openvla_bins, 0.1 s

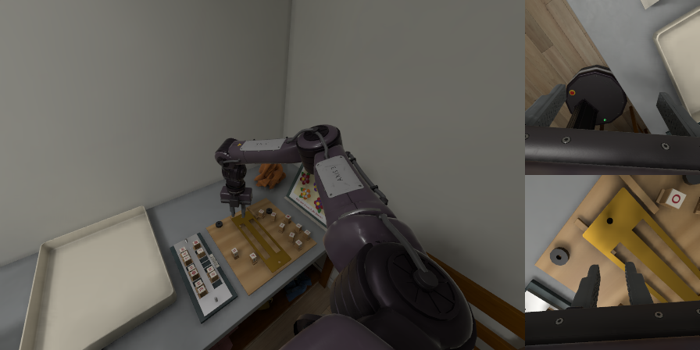R -96 154 784, 0 82 58, 99 6 -8, 30. L -469 325 189, 0 82 57, -1 -57 82, 110. Base. Camera 667, 0 -82 -58

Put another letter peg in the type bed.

144 121 138 128 145 141 69 128 128 128 128 128 128 255 128 128 128
